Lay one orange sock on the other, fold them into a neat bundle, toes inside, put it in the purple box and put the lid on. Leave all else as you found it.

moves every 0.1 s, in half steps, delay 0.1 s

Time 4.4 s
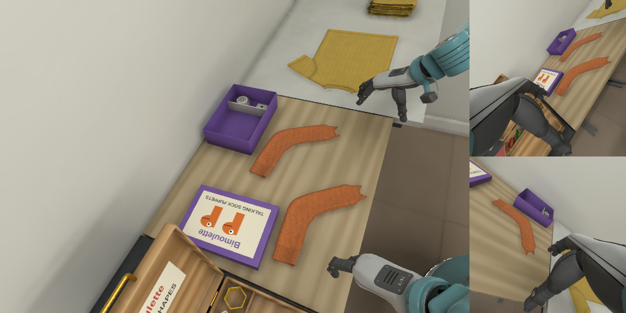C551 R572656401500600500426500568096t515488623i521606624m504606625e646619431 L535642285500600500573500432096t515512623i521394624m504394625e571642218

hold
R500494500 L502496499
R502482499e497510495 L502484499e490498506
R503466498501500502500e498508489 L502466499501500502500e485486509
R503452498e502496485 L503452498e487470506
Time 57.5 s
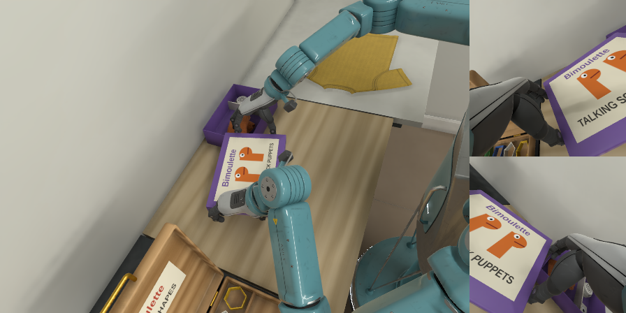C551 R489661395497599486402501522084t515497625i521596626m504597625e573609440 L479661333502599513600499490079t512499625i520407625m504405625e514651263

R500500523499502498500t500509501i500494501m500496501 L492498533500504500500i501498500
R499502548497506499500t500516501i500489501m500494500 L486498558500506500500
R499502568496508500500t501513501i500491501m500496500 L482496579497510499500t503502500
R501502582496510500500t501505500i501496500m500499500e529498529 L480494594497512499500
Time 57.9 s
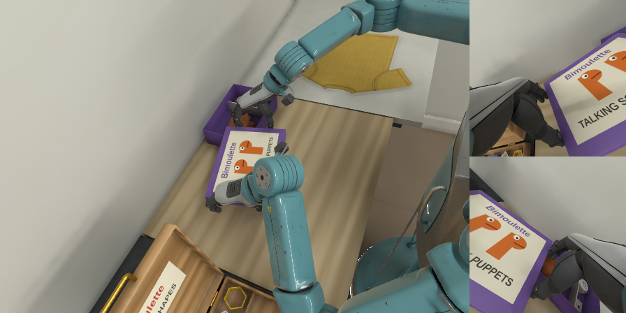C551 R489661405497599485404501526065t515510626i520589626m504591625e577610443 L476661344503599512599498486081t512501625i521406626m504404625e511650273

R501502586496510500500t501497499i501502500m500502500e527494526 L477494601498510501500
R499502587497510499500t501493499i501503500m500503500 L475494602498510501500t503499500
R499502587497510499500t501492499i502504500m500503500 L477494601498512501500t504498500i501500500m500501500
R499502587496510500500t501493500 L478496602498512501500
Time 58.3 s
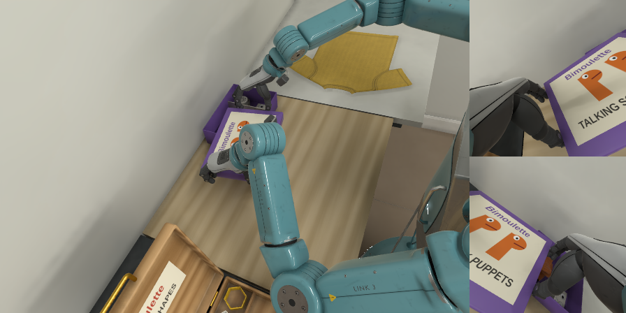C551 R489662424497599483406503534072t514506625i519592626m504594625e582609448 L471660364504600509598498478081t512501625i521405626m504404625e507646291

R499502587496510500500t501495500i502502500 L478496602498512501500
R499502587496510500500t501496500i501502500m500501500 L478494602498512501500t503500500
R499502587497510502500 L478494602498512501500t503501500m500499500
R501504586498510501500t502497499m500501500 L479496600498512501500i500499500
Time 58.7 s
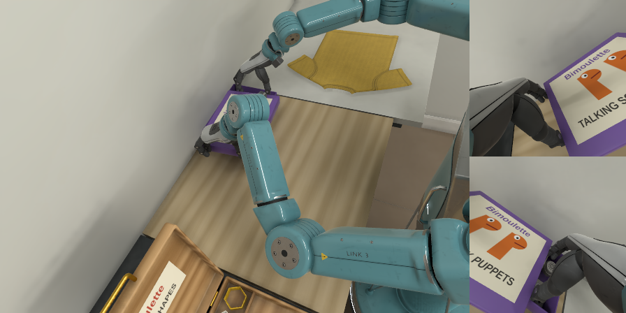C551 R488663443495598481409503542078t513501625i520594626m504595625e586611450 L466659384505600506595497470080t512501624i521405626m504405625e508638309

R501506582497508499500 L483498595500510500500
R499510571497506499500e498500497 L489506582500508500500
R500514558498504501500t501498500 L494512567e514456554
R501512539 L500512547e509466534
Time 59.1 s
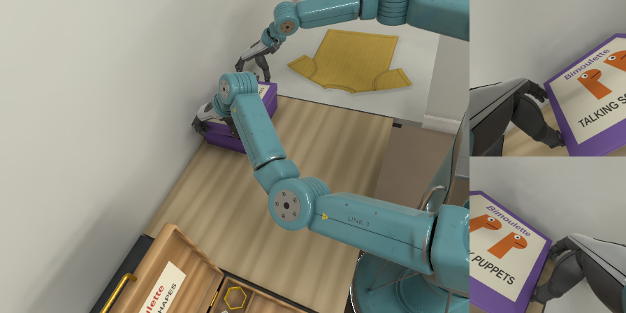C551 R489665458494598479411505546080t514500624i520595626m504595625e586612450 L463661401506600504594496465081t513501624i520405626m504404625e511628324

R500512523i501501499 L501510528e507480519
R501514509 L501514513e502494508
R500518500 L501520506
R499518498 L501518502
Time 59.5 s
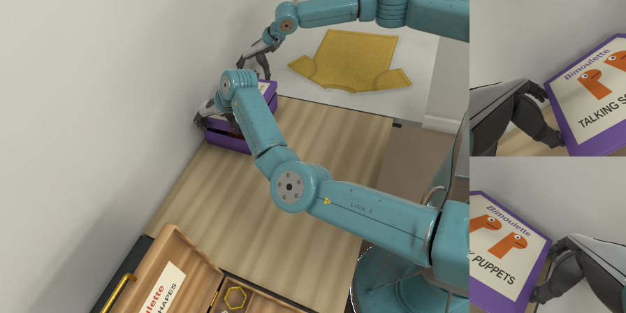C551 R489668462494598479411504546081t514499624i520595625m504595625e585613450 L463663405505600505594497465081t513501624i520405626m504404625e512625327

R498514497 L500514500e497498495
R500506493 L502508496
R500502488 L503504493t502501500
R503502486 L504502491
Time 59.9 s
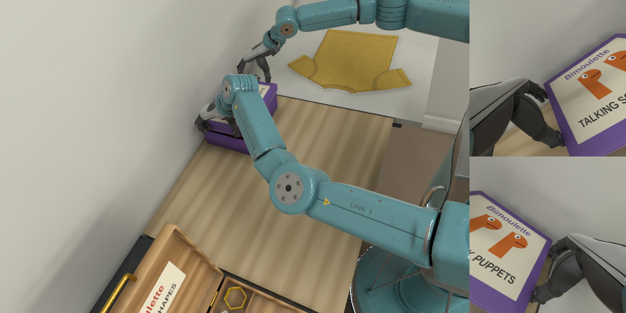C551 R489670461494598479411504546081t514499624i520595625m504595625e585614449 L463666404505600505594497465082t513501624i520405626m504404625e511626326

R503502486 L505500490
R503504489 L505502492
R501506490501500502500 L502506496
R500506493504500502500 L502512496503500501500
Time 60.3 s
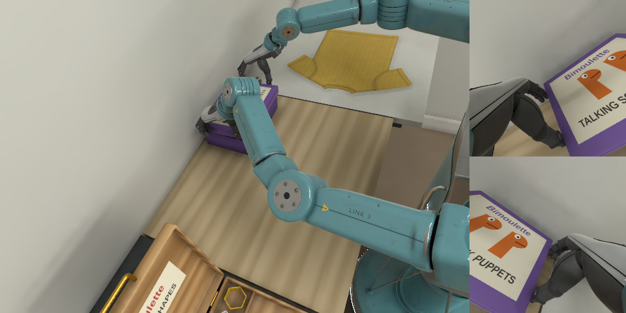C551 R490671459493598480412504547081t513499624i520596625m504595625e587615450 L464666402505600505594497465082t513501624i520405626m504404625e510628323

R501506495504500502500 L503516498507500503500
R499506494505498504500 L503520498507500503500
R500508496507498503500 L502520499507500503500
R499512498507500503500 L501520502505500504500
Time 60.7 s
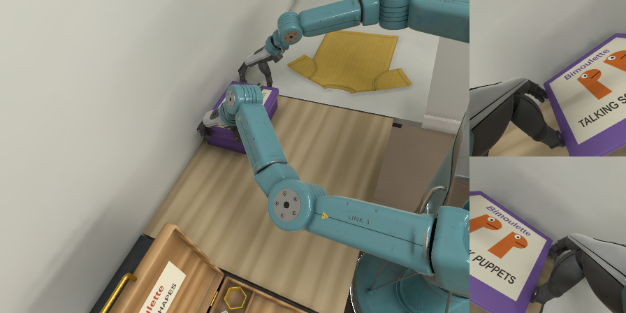C551 R490673459492598484411500546081t513499624i520596625m504595625e588615451 L464670402503600509594500465082t513501624i520405626m504404625e510632320

R497514499 L499518503505500504500
R498512501502500503500 L500518504
R497510499 L500514504503500501500
R499508498503500501500 L500508504
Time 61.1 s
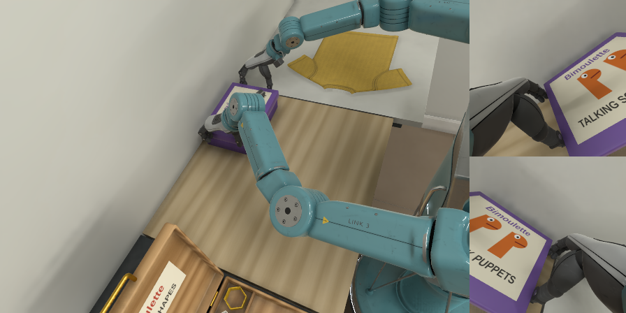C551 R490675460490599486412497547082t513499624i520595625m504595625e588617451 L464674402501599511594503465082t512501624i520405626m504404625e510634319

hold
hold
R502502503 L500502496
R505500509 L497500490
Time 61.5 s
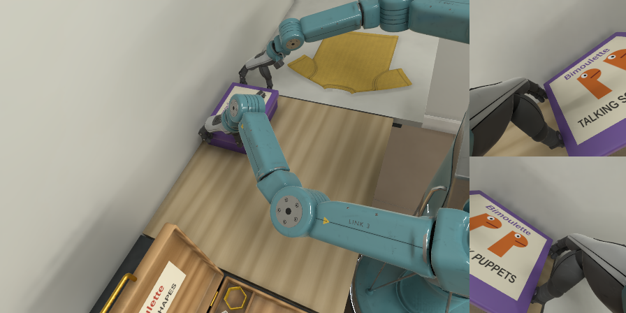C551 R490675460490599487412497547082t513499624i520596625m504595625e588617451 L464674403501599512594503465082t512502624i520405626m504404625e511635319

R511490514 L496492482
R517476516t501499500i501501500m500501500 L500478477t501501500i501499500
R523456507 L509456476
R531442500 L518442475500500500500
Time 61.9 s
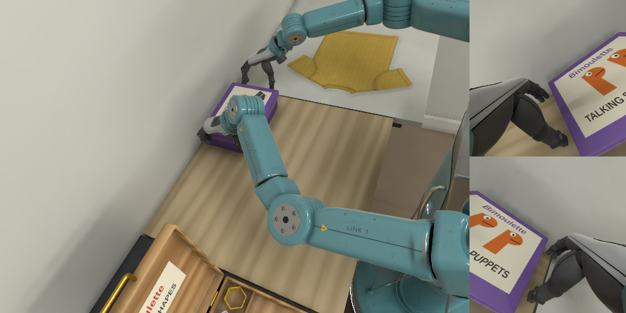C551 R493671462490599487412497547083t515498624i521596625m504596625e592615454 L464669398501599512594503465084t515503624i521404626m504404625e508635314

R544438492 L534438472e481492469
R560444482e561466531 L552444466
R572450475e570468530 L566450462
R580454470 L574454460
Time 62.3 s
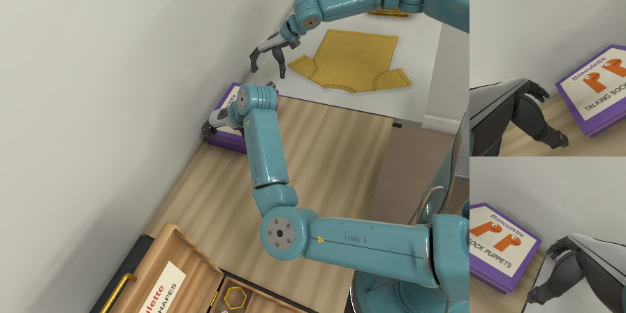C551 R503660460489599488412496547084t515497624i521596625m504596625e601610458 L472658392501599513594504465084t515503624i521404626m504404625e506635309

R583456468 L577456458
R582456469 L577458458
R566464474 L563466464
R548476483 L545476475
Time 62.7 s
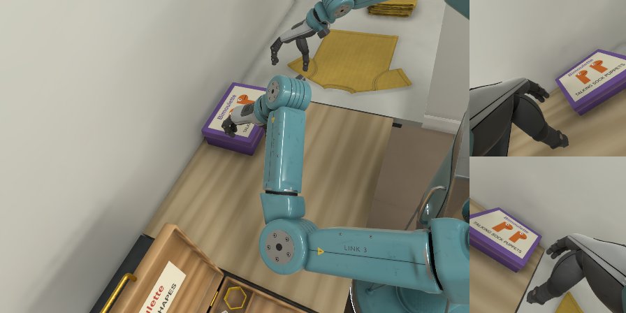C551 R520651453489599488412496547084t515497624i521596625m504596625e617606463 L488649383501599513594504465084t515503624i521404626m504404625e505636304

R524488490 L523488488
L508496498
R500500500
hold
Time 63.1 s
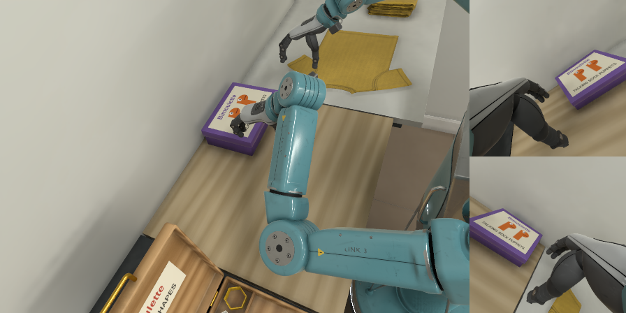C551 R525648451490599487412497547084t515497624i521596625m504596625e623605464 L493647381501599512594503465084t515503624i521404626m504404625e505637304

hold
hold
hold
hold
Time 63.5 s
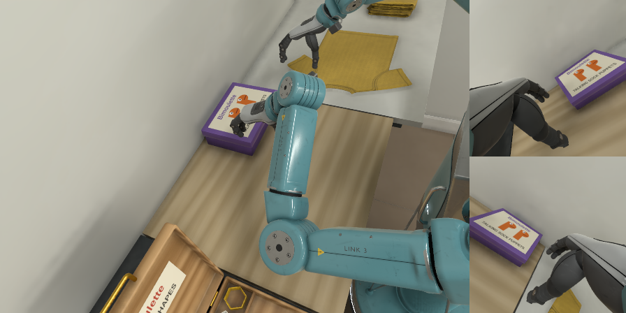C551 R525648451490599487412497547084t515497624i521596625m504596625e623605464 L493647381501599512594503465084t515503624i521404626m504404625e505637304

hold
hold
hold
hold
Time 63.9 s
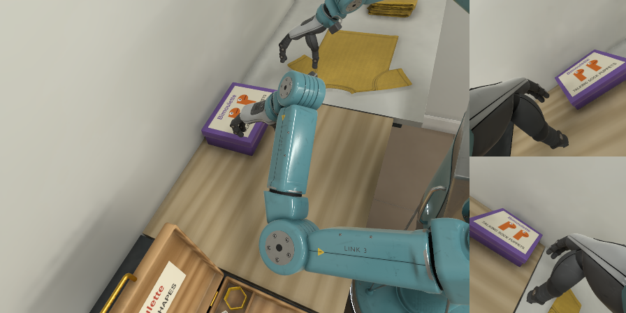C551 R525648451490599487412497547084t515497624i521596625m504596625e623605464 L493647381501599512594503465084t515503624i521404626m504404625e505637304

done
